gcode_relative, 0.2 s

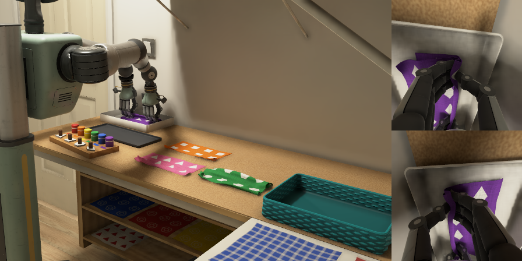R 711 -15 807, 14 -1 -99, -99 7 -14, 0, tips 0 -20 143, 23 -6 144, 0 -2 145, -23 -6 143. L 740 153 806, 14 -1 -99, 99 -7 14, 0, tips 0 5 142, 23 -11 147, 0 -12 148, -23 -11 147. Base. Camera -979 -1276 1373, 82 50 -28, 52 -85 3

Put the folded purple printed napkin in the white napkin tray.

T2 G91 G1 X0.0 Y-0.1 Z0.9
T2 M100 (thumb) 0.0 14.4 5.6
T2 M100 (middle) 0.0 -7.0 1.0
